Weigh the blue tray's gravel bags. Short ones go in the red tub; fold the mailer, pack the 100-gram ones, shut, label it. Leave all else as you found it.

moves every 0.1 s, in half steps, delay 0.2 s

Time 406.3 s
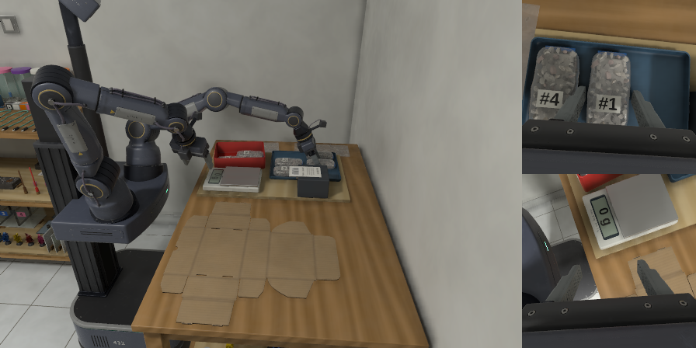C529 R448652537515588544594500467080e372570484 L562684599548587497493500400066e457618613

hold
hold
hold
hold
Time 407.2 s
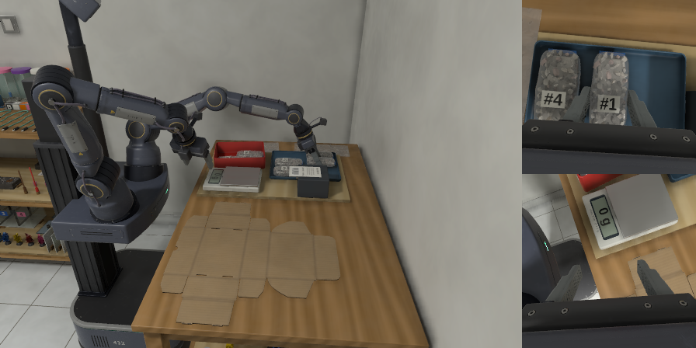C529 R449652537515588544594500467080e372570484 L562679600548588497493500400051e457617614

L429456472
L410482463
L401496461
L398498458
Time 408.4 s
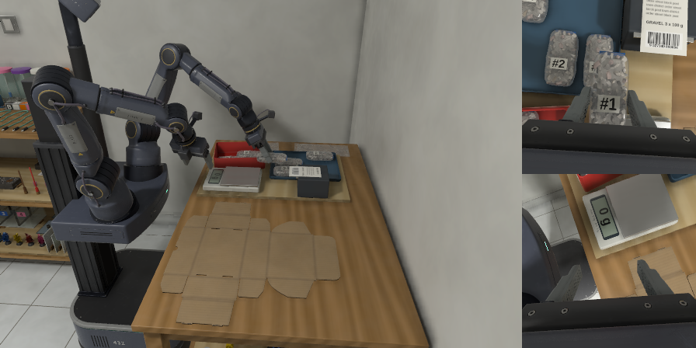C529 R448652537515588544595500467080e372571484 L508666577549587497493500400051e421577611

L408506462
L416518466
L443538477
L472550489500500500515
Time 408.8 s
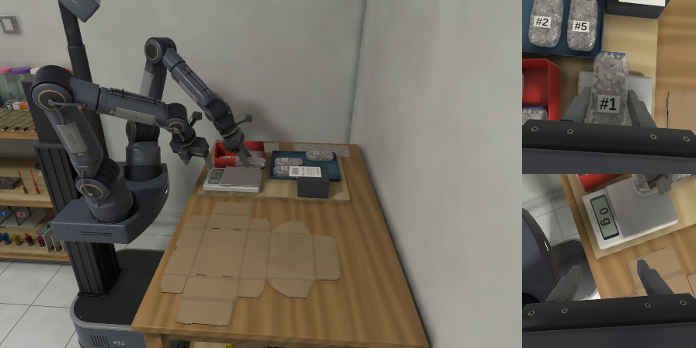C529 R448652537515588544595500467080e372571484 L488667569549587497493500400051e408571609

L490538496
hold
hold
L497498503
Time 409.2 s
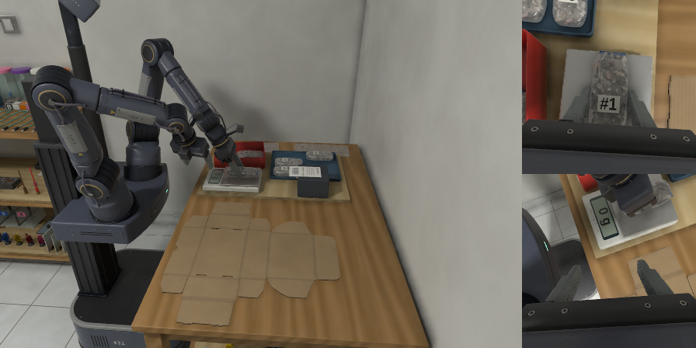C529 R449652537515588544594500467080e372571484 L482675566549587497493500400057e407571602

hold
hold
hold
hold
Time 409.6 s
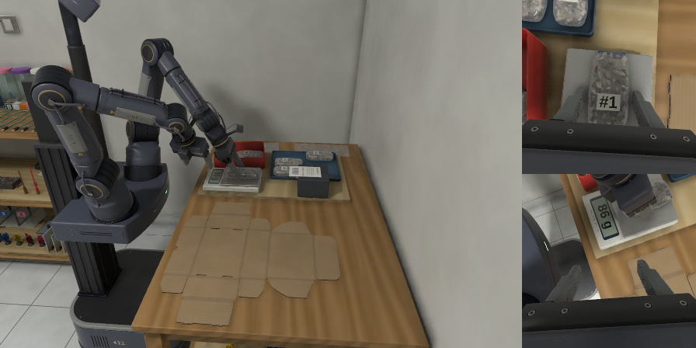C529 R448652537515588544594500467080e372571484 L482675566549587497493500400066e407571603

hold
hold
hold
hold
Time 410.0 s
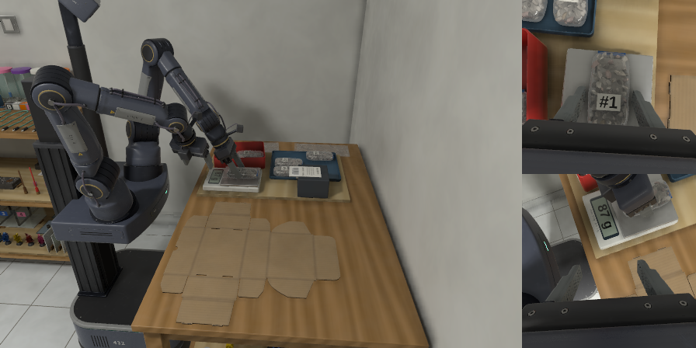C529 R448652537515588544594500467080e372571484 L482675566548587497493500400066e407571603

L499498502500500500482
hold
hold
hold
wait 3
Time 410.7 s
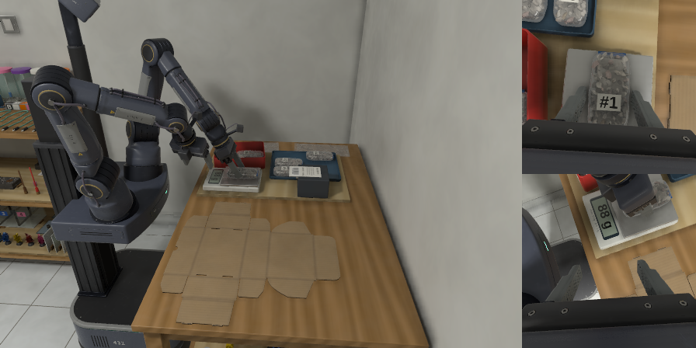C529 R448652537515588544594500467080e372571484 L482675566548587497493500400057e407571603

hold
L498484506
L497454519500498500500
L497442543498496499500
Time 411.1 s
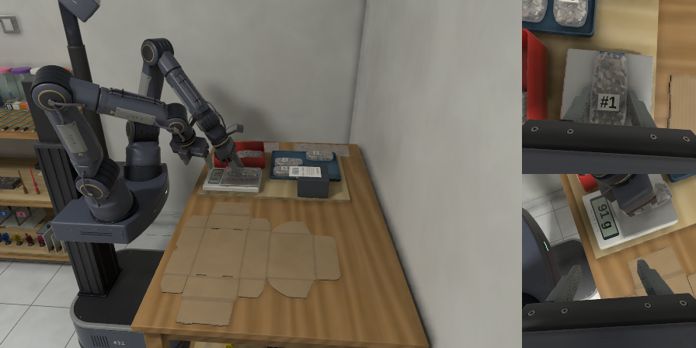C529 R448652537515588544594500467080e372571484 L482675566548587497493500400051e407571603

L493462574500494500500
L491486598500494500500
L488498607500492500500
L488500607500492500500
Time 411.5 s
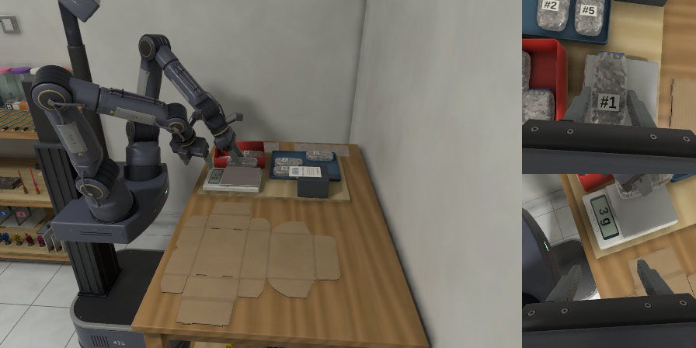C529 R448652537515588545595500467080e372571484 L481666575548587498495500400051e402569614

L490498606500492500500
L489502600500492500500
L490514590500494500500
L492530570500494500500
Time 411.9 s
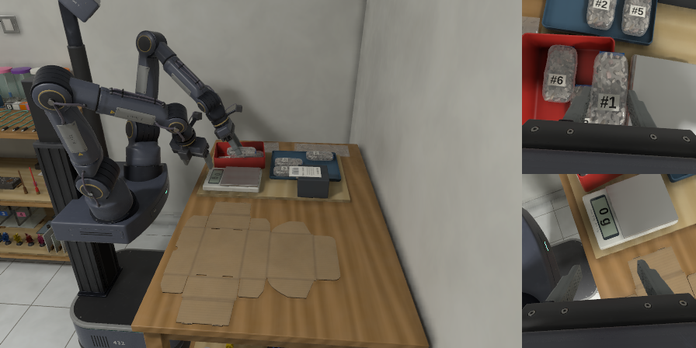C529 R448652537515588545594500467080e372571484 L480666598548587500501500400051e395568627

L495548536
L498548509501500498509
L497526500
L497504500500500500500
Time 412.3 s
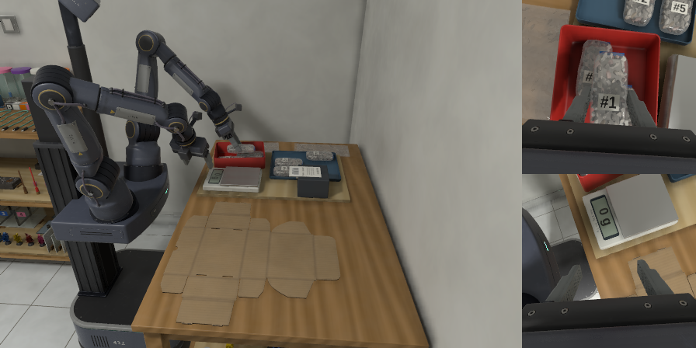C529 R448652537515588544594500467080e372571484 L478673613548588502505499400051e395569631

hold
hold
hold
hold
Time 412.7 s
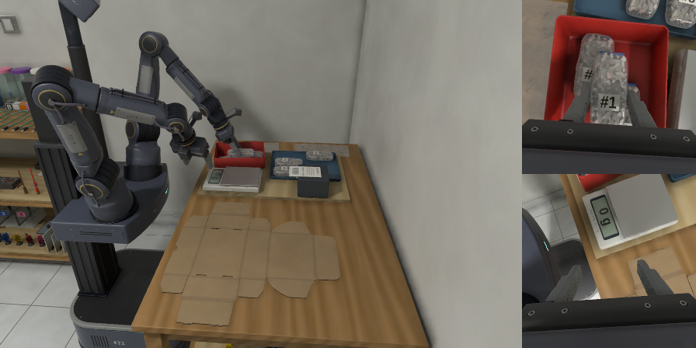C529 R448652537515588544594500467080e372571484 L478676613548587502504500400051e398569628

hold
hold
hold
hold
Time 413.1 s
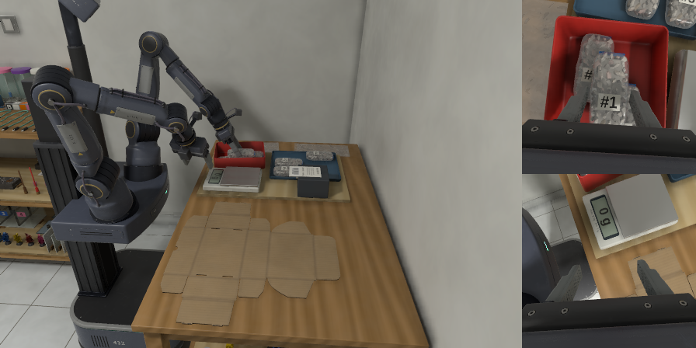C529 R448652537515588544594500467080e372571484 L478676613548587502504500400060e398569628

hold
L508462499
L524434500
L558446503500502500500
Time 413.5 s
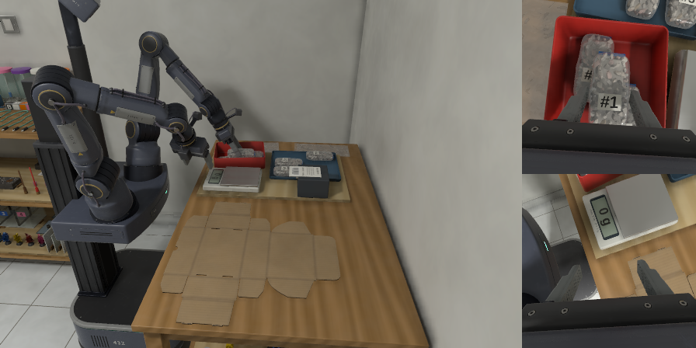C529 R448652537515588544594500467080e372571484 L478676613548587502504500400060e398569628

L591480506
L608500507500502500500
L608504507501504498503
L605504508
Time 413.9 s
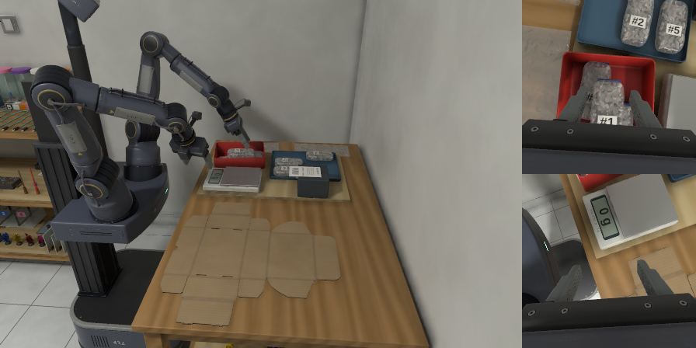C529 R448652537515588544594500467080e372571484 L490667613548588502504500400060e401570629

L607504509
L605504508498502499500
L608504507498504499500
L607504509
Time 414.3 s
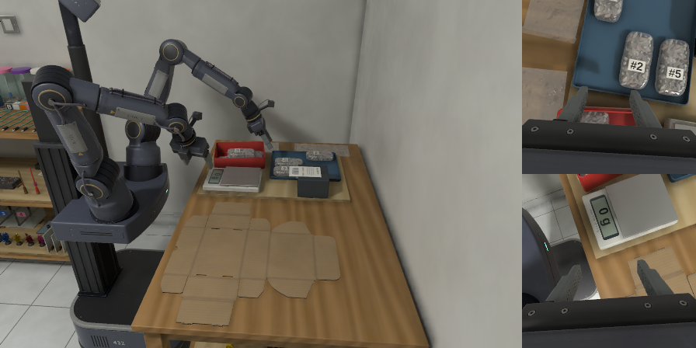C529 R448652537515588544594500467080e372571484 L514668615548588501502501400063e419576625

L607504509501504498500
L605504508
L605504508500502497503
L595502507500502497500
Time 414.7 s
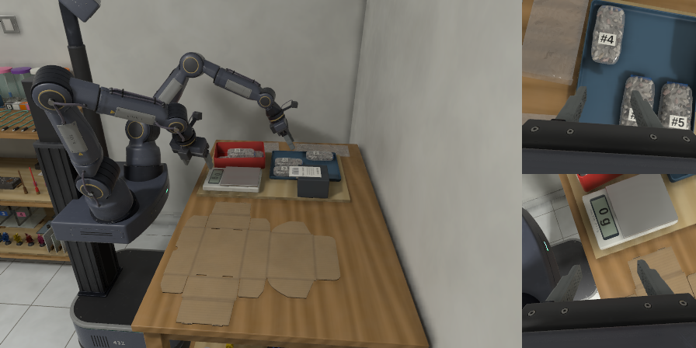C529 R448652537515588544594500467080e372571484 L537669616548588500499500400063e436589624

L578500508
L565498504500502497500
L543498503
hold
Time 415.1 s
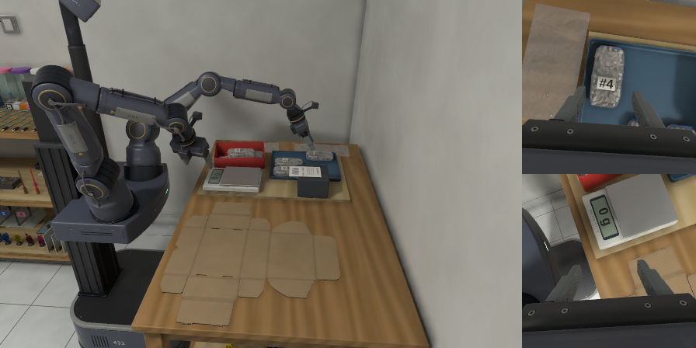C529 R448652537515588544594500467080e372571484 L557671618548588499497500400066e451607622

hold
L497496500500500500500
hold
hold
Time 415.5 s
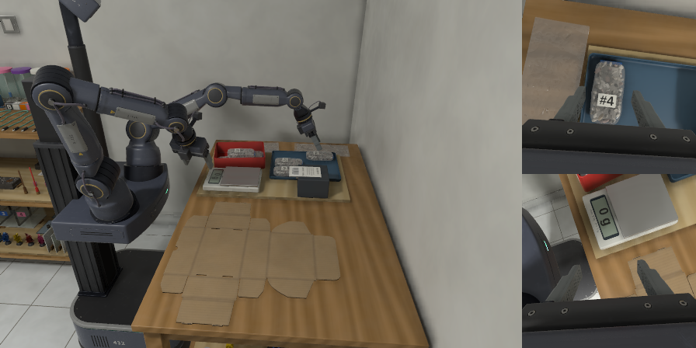C529 R448652537515588544594500467080e372571484 L563671618549587498497500400066e456615621

L502522501500504500500
L502546501500506500500
L502558501500506500500
L499554502
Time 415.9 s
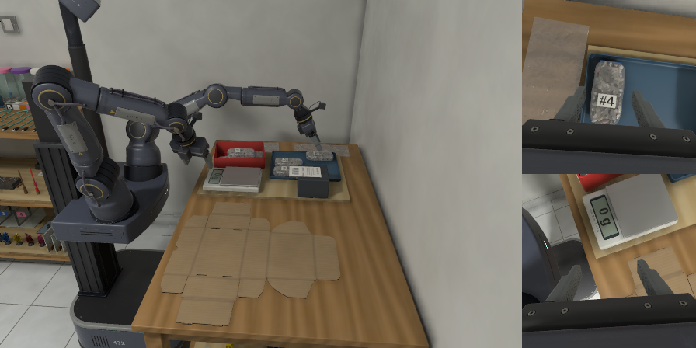C529 R448652537515588544594500467080e372571484 L563673618548588498495500400066e456617621

L497534500
hold
hold
L497508500499500502482
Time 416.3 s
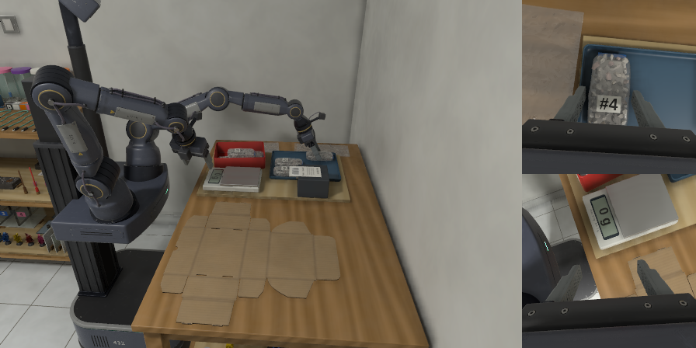C529 R448652537515588544594500467080e372571484 L563682618548587497493500400066e457620622

hold
hold
hold
L497506495497500500500
hold
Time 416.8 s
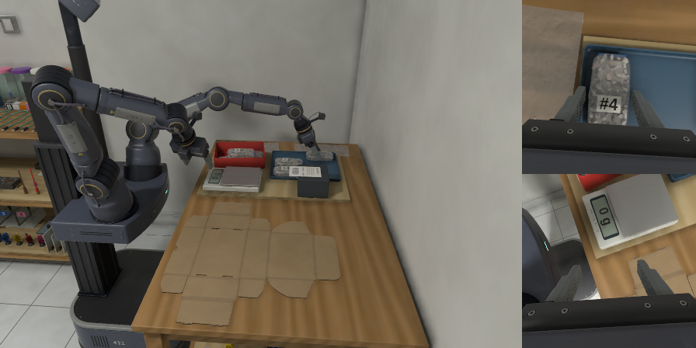C529 R448652537515588544594500467080e372571484 L563682619549587498493502400060e457620622

L495508490
hold
hold
L495472490
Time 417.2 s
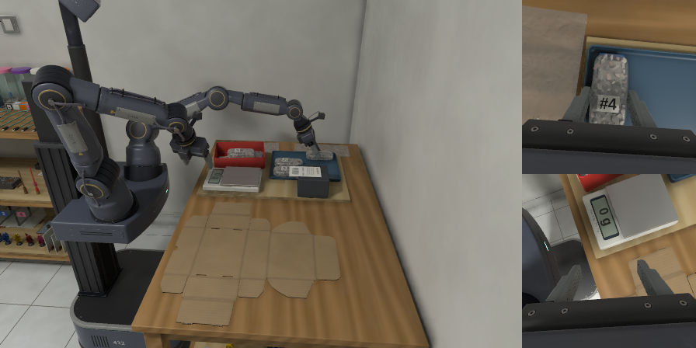C529 R448652537515588544595500467080e372571484 L563682620549587498493502400052e457619622

L494436489
L481412486
L462424477
L438452461
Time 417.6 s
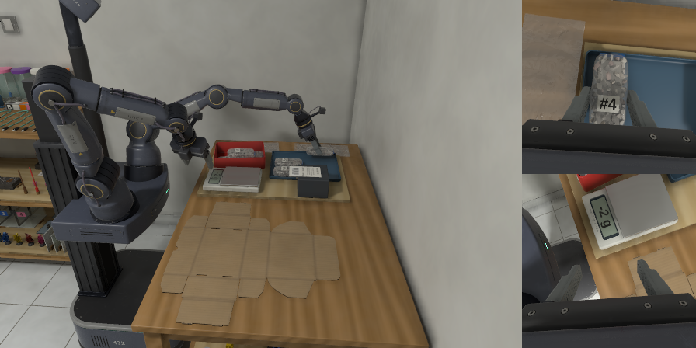C529 R449652537515588544594500467080e372571484 L563674618548587497493500400052e456617621

L417480449
L410496445
L409498443
L407500442
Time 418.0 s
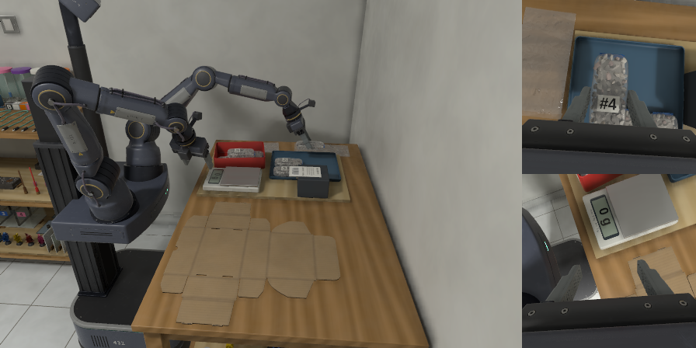C529 R448652537515588544595500467080e372571484 L549666609549587497493500400052e446599620

L409500443
L407500442
L409498443
L411498443
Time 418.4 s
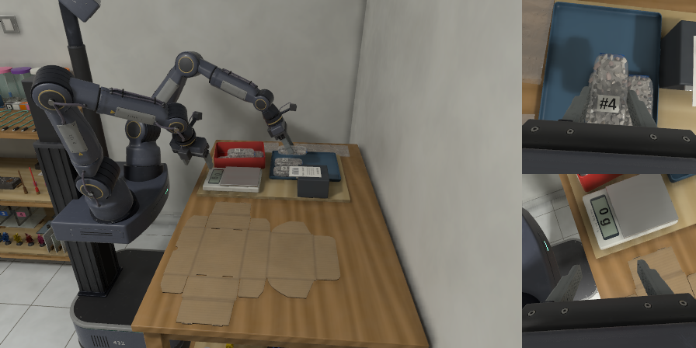C529 R448652537515588544595500467080e372571484 L529666597549587497493500400052e432585617

L411500443
L408498441
L411498443
L413500445
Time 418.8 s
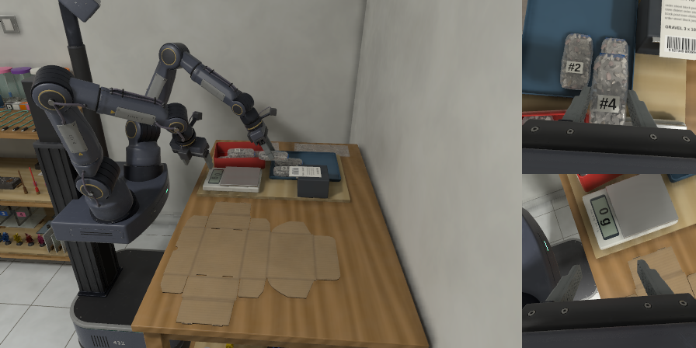C529 R448652537515588544595500467080e372571484 L510666584549587497493500400052e420576612

L410500445
L414506446
L425518452
L450538469
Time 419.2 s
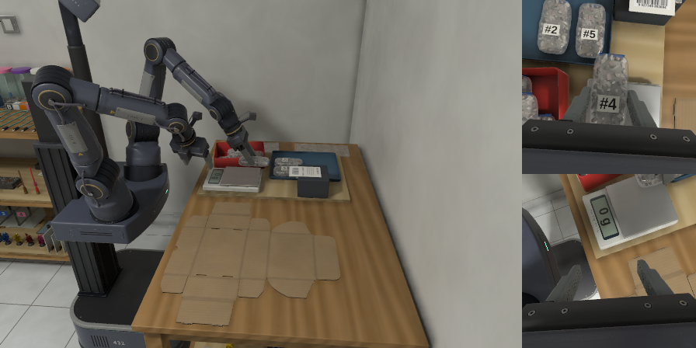C529 R448652537515588544595500467080e372571484 L491666572549587497493500400052e408571607

L475550486499500502514
L491536495
hold
hold
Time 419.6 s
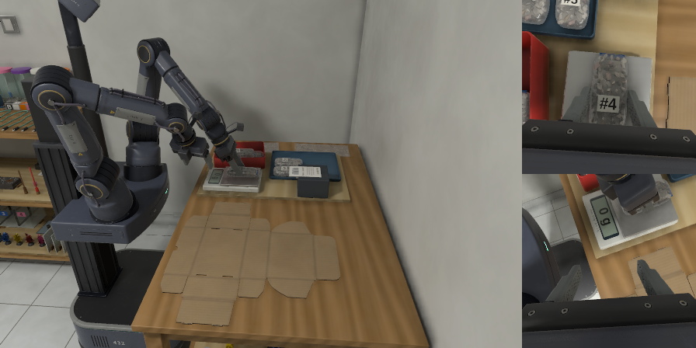C529 R448652537515588544594500467080e372571484 L482675566548588497493500400052e404571600

hold
hold
hold
hold
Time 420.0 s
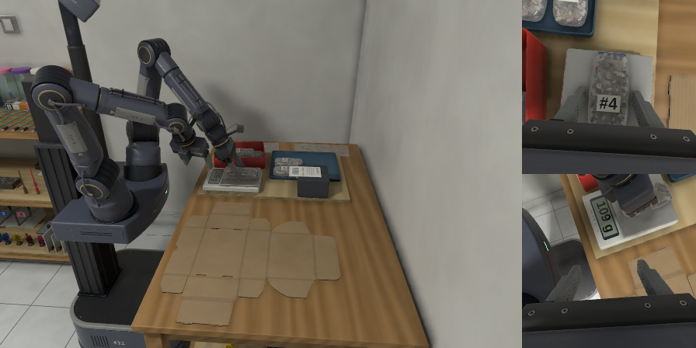C529 R448652537515588544594500467080e372571484 L482675566548588497493500400066e405571599

hold
hold
hold
hold
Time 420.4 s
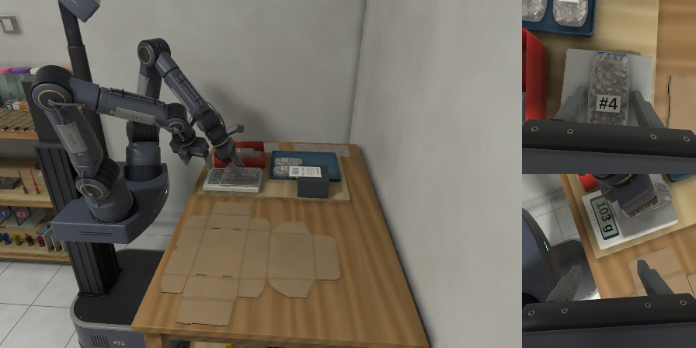C529 R448652537515588544594500467080e372571484 L482675566548588497493500400066e405571599

hold
R500504524492488501494 L503470503500510500503
R503510545483478498488 L509446505502520501506
R505514558477474499500 L513448509503530503500
R505512555477474499481 L515468508503534503503
R505512555479474497500 L517478505503536503500
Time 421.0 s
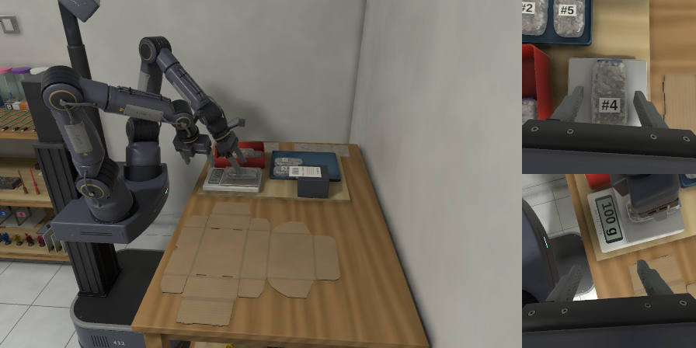C529 R449653543511592539597497477079e378571484 L484668567547588493484501401072e404570605

R503512554479474497494 L517484505503536503503
R505512552479474497500 L516488506503536503500
R505512549480476498500 L514490505503536503504
R502508531487484499500 L514490505503536503500
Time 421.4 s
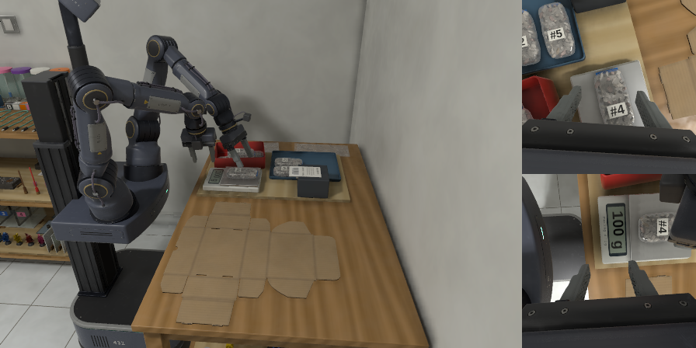C529 R450656555506597525600494498055e392572488 L487664568542589483458502409078e408571616

L516490506503536503503
L514492505503536503500
L514492505503536503503
L514492505503536503500
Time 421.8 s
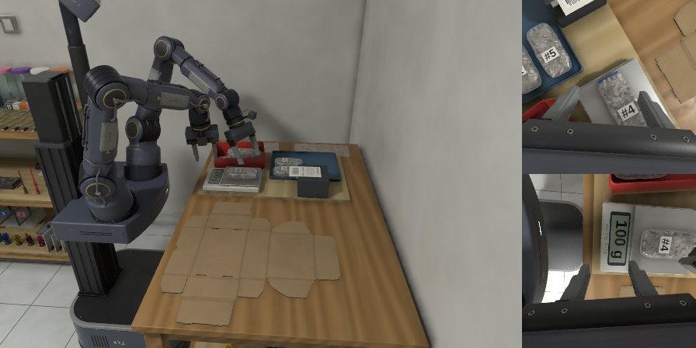C529 R451658560505598517600494508055e401573494 L491662569534591475435503424085e413573623

L514492505503534503504
L514492505503536503500
L513492506503536503503
L515492508503536503500
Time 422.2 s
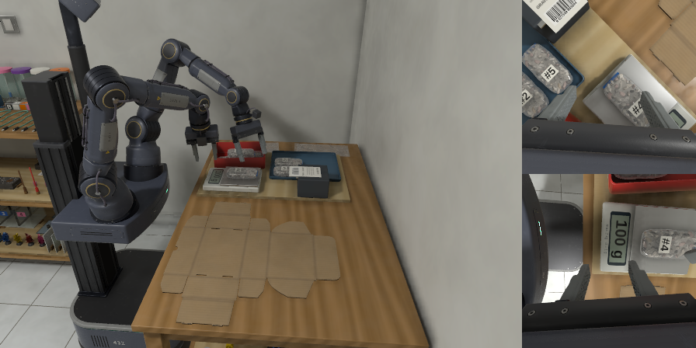C529 R451658560505598518600494507055e400573494 L495661570524592469418503443092e418576627

L515490508503536503504
L513490506503536503500
L513490506503534503503
L515492508503534503500
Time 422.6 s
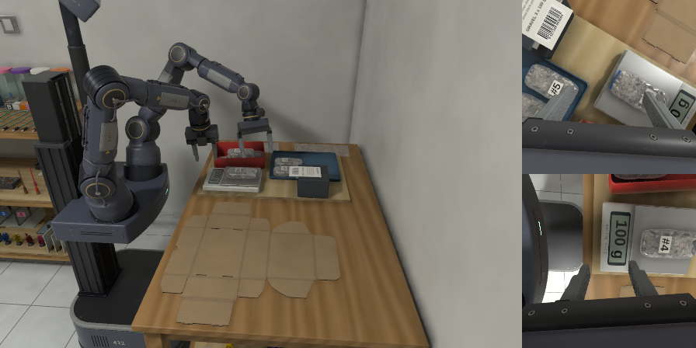C529 R451658560505598518600494507055e400573494 L498659572513593466405502468099e424580629

L513492506503534503500
L507494504502520501500
L502498501500506500500
R497498500
